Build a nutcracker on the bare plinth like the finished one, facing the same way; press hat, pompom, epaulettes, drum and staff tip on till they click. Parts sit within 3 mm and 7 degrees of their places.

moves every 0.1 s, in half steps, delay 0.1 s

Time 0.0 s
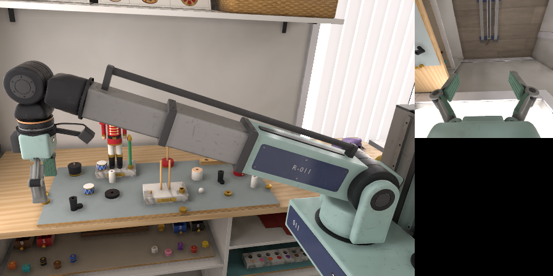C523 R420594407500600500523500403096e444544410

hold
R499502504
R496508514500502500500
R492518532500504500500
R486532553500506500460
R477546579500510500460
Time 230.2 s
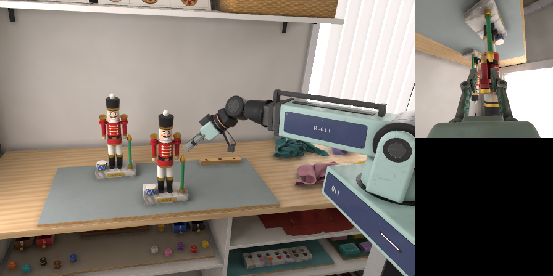C523 R492615524432570521471500404028e550573495

R577482580500500500540
R567488571500500500540
R548492552500500500540
R535494535500500500540
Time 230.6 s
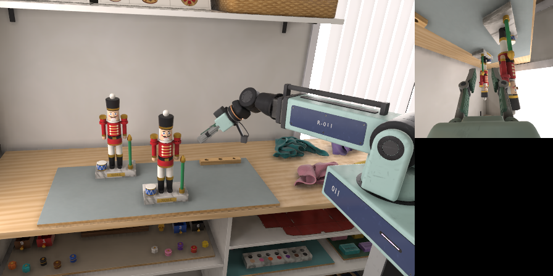C523 R504612536431570521471500404041e560571506

R519496519500500500531
hold
hold
R501500502
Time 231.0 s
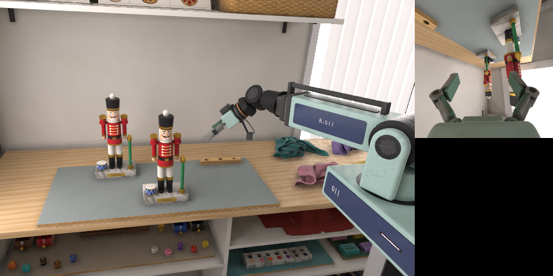C523 R509611541431570520471500404096e563570509

hold
hold
hold
hold
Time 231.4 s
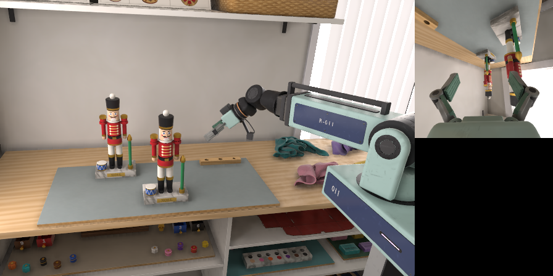C523 R509611541431570520471500404096e563570509

hold
hold
hold
hold
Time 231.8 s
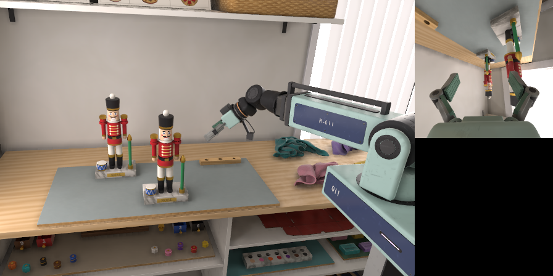C523 R509611541431570521471500404096e563570509

done
